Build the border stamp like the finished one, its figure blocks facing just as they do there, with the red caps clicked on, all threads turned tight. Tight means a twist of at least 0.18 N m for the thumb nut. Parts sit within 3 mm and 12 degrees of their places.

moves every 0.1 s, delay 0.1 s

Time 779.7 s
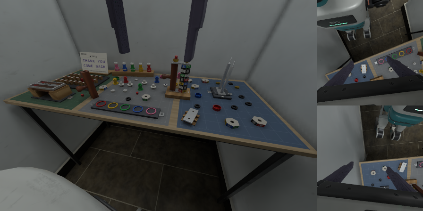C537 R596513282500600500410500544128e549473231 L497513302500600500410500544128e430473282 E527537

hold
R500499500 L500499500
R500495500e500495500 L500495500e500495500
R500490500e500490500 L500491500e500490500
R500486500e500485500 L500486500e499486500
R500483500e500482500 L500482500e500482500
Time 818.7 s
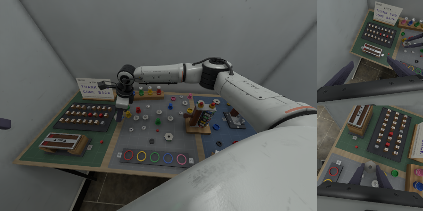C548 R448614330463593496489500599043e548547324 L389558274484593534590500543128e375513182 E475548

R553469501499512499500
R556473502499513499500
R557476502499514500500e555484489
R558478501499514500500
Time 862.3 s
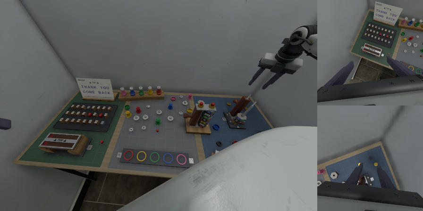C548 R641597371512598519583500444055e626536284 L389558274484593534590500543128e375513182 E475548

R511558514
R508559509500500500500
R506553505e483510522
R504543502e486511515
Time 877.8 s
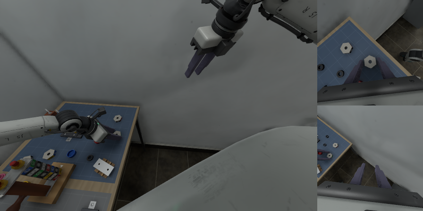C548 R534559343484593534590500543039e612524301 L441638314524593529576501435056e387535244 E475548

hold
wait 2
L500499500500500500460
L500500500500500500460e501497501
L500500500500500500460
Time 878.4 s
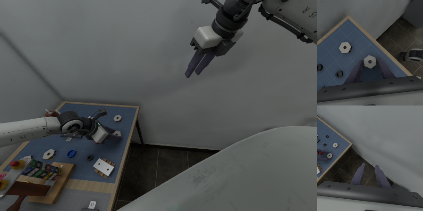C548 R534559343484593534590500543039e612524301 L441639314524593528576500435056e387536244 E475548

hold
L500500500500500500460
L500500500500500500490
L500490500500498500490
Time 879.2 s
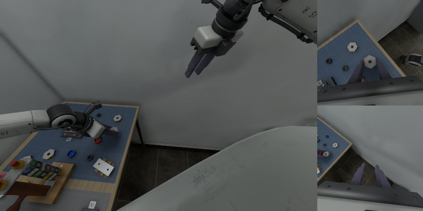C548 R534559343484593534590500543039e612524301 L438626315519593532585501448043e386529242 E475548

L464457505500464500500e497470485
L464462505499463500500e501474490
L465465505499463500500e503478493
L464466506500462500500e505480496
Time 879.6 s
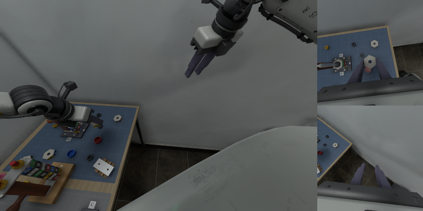C548 R534559343484593534590500543039e612524301 L422607317500593537600500500043e384516235 E475548

L464466505500462500500e507481499
L462466506500463500500e509482502
L458466506500463501500
L453469507500465501500
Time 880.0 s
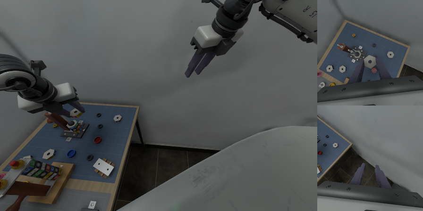C548 R534559343484593534590500543039e612524301 L405592319480593531584500554043e386507234 E475548

L449475508500470500500
L456490506500480500500
L473510503500491501500
L487517501
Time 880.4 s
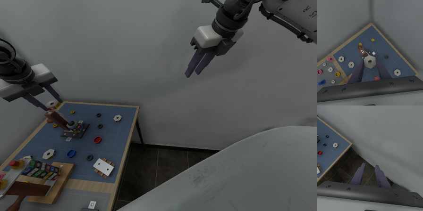C548 R534559343484593534590500543039e612524301 L386584322470593521557500582043e389505236 E475548

L496509501
hold
hold
hold
L500507500500501499500
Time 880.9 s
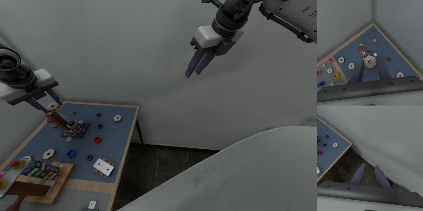C548 R534559343484593534590500543039e612524301 L384588322469593521557501582043e388508237 E475548

L500515499499501498500
L500519499
L500520500
L501517500
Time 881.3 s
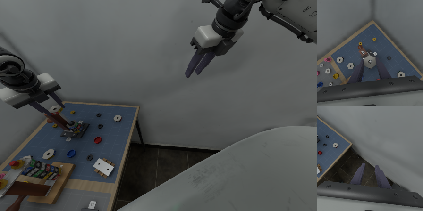C548 R534559343484593534590500543039e612524301 L384593322471593520557500582043e388510238 E475548

L501516500
L500522500
L500531500e496520504
L500535500
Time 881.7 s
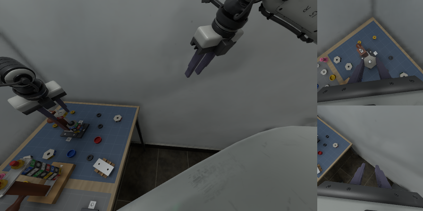C548 R534559343484593534590500543039e612524301 L384602322470593520557500582043e387514239 E475548

L500533500
L501524500
L501515500
L500507500
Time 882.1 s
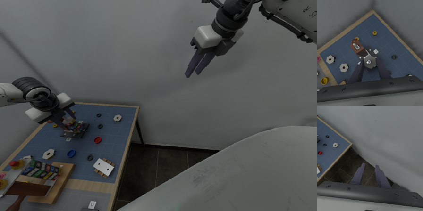C548 R534559343484593534590500543039e612524301 L384616322470593520557500582043e387522242 E475548

hold
hold
hold
L501501500500500500512
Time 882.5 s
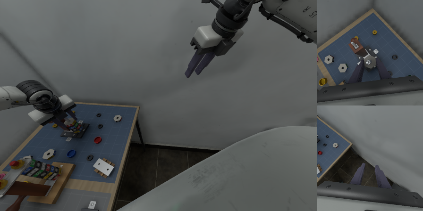C548 R534559343484593534590500543039e612524301 L384618322470593520557500582043e387523242 E475548

hold
hold
hold
L500500500
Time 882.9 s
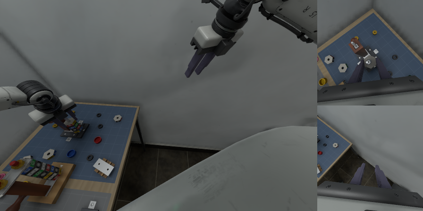C548 R534559343484593534590500543039e612524301 L384618322470593521557500582049e387523242 E475548

hold
L506497495
L519494485
L531492472
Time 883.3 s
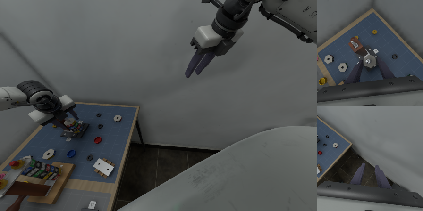C548 R534559343484593534590500543039e612524301 L385617321470593520557500582055e386523242 E475548

L537493459e489494482
L538499451
L537507448500499500500
L534519452500499501500
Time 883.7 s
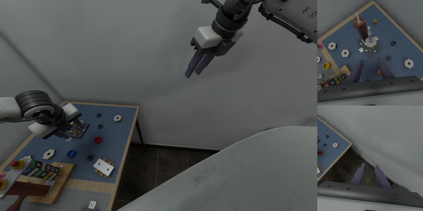C548 R534559343484593534590500543039e612524301 L401615305470593521557500582055e382520235 E475548

L529533458
L521539470e498530506
L510536485e499532505
L504526494e500518504
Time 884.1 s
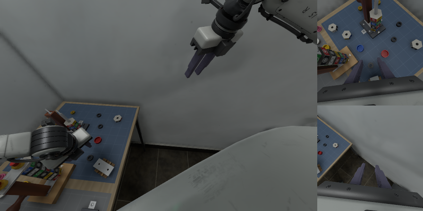C548 R534559343484593534590500543039e612524301 L414628287469593521557500582055e381528235 E475548

hold
L500502500
hold
hold
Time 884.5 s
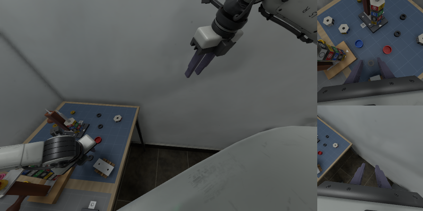C548 R534559343484593534590500543039e612524301 L414634285469593521557500582055e381532236 E475548

L501505501
L502510501
L501511501
L500508500
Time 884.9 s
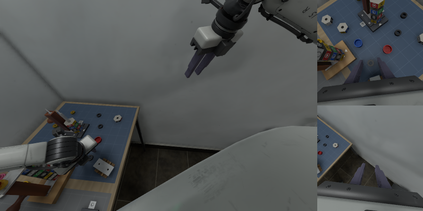C548 R534559343484593534590500543039e612524301 L415636285469593521557500582055e382534237 E475548

L500505499
hold
hold
hold
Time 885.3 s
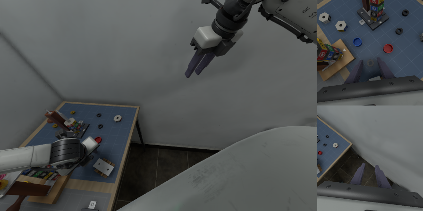C548 R534559343484593534590500543039e612524301 L415639285469593521557500582055e382536238 E475548

L500499501501500500460
L500500501501500500460
L500500500500500500460
hold
hold
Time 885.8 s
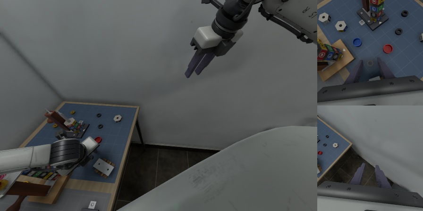C548 R534559343484593534590500543039e612524301 L415639286469593522557500582055e382536237 E475548

L500500500500500500462
hold
hold
L500492500
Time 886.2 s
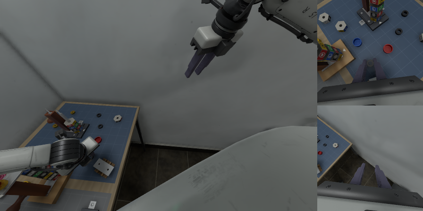C548 R534559343484593534590500543039e612524301 L415639286469593521557500582026e382536237 E475548

L500476500
L496462504e497476491
L490455511e496470488
L483452520e497472487
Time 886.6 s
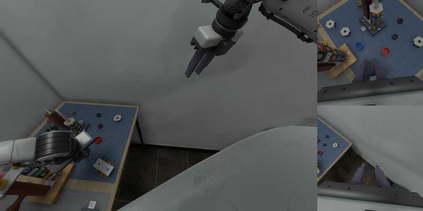C548 R534558343484593534590500543039e612523301 L414626287469593522557499582026e381529235 E475548

L478454526e498475488
L475457530
L473458532
L471461533
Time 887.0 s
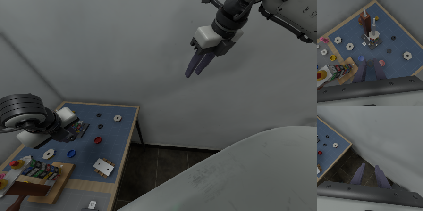C548 R534559343484593534590500543039e612524301 L404606299470593521557500582026e380519230 E475548

L470463535
L470466536
L470470536
L474482531e509497514
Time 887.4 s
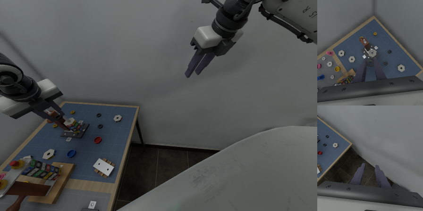C548 R534559343484593534590500543039e612524301 L390590314470593521557500582026e382514231 E475548

L481497522e508500514
L489505513
hold
L499501501
